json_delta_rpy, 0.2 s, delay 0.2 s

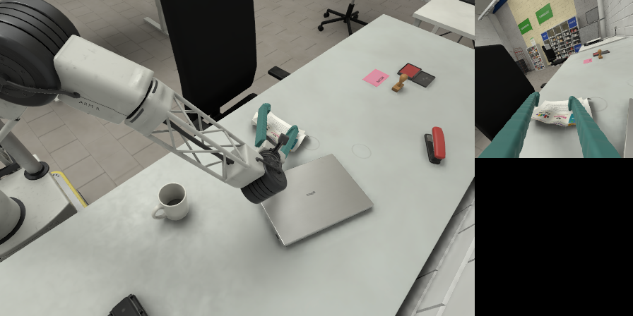R 546 952 808, -47 80 -38, 85 29 -44, 107. Camera 943 306 1535, -41 45 -79, 70 71 4

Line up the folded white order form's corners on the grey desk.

{"arm": {"position": {"x": 0.9, "y": -2.9, "z": -2.0}, "rotation": {"roll": 0.2, "pitch": -1.7, "yaw": 2.9}, "grip": 0.55}}
